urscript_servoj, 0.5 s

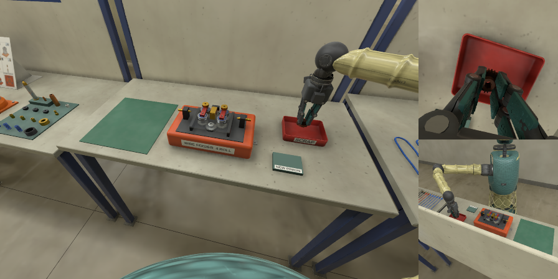R joints 127 70 55 108 102 87 55, 664 -459 83, 0 0 -100, -35 -94 0, 19. Torso joints 499. Base. Head -7 44. Camera 132 -12 531, 71 -9 -70, -13 -99 0
servoj([2.2215, 1.2182, 0.9580, 1.8919, 1.7736, 1.5146, 0.9617])
rq_move(212)
set_torso([0.499])
set_base([0.000, 0.000, 0.0000])
set_head([-0.1294, 0.7699])

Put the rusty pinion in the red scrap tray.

servoj([2.2197, 1.2373, 0.9479, 1.8881, 1.7575, 1.5096, 0.9415])
rq_move(233)
set_base([0.000, 0.000, -0.0002])
